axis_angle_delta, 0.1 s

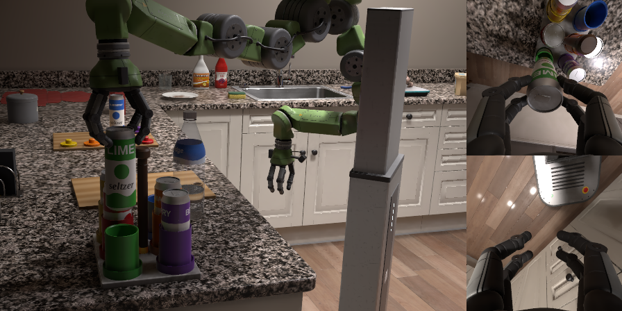R 246 -199 809, 0 0 -100, 12 99 0, 40, tips 18 -28 147, 18 28 146, -18 28 146, -18 -28 146. L 246 809 1202, -9 6 -99, -58 -82 1, 35, tips 19 25 145, 18 -26 146, -18 -28 146, -18 29 146. Base. Camera -379 1730 1471, 38 -89 -26, -92 -40 3

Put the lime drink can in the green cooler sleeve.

right position: 0.0 0.0 0.0; gripper: 4.0; thumb: 0.0 0.0 0.0; index: 0.0 0.0 0.0; middle: 0.0 0.0 0.0; ring: 0.0 0.0 0.0
left position: 0.1 -0.1 -3.3; rotation: 0.38 -0.44 0.81 0.7; gripper: 2.0; thumb: 0.0 -1.4 -0.5; index: 0.3 2.5 -0.9; middle: 0.3 2.7 -0.9; ring: 0.3 -3.0 -1.1
base: 0.0 0.0 0.0
